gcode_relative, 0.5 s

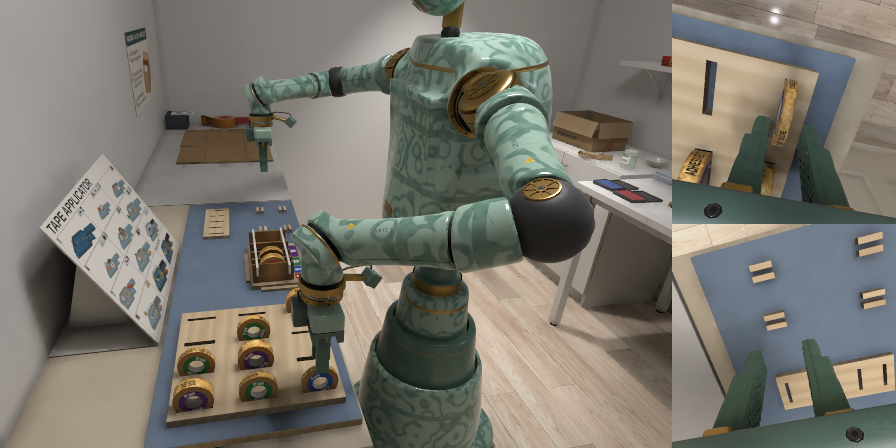R 430 -364 176, -1 -1 -100, -4 100 -1, 30. L 361 386 95, 0 0 -100, -5 100 0, 23. Base. Camera 448 948 602, -17 -89 -43, -99 17 4

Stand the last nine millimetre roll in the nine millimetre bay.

T2 G91 G1 X-0.6 Y0.7 Z-7.7 A0.0 B0.0 C-0.3 S23.4
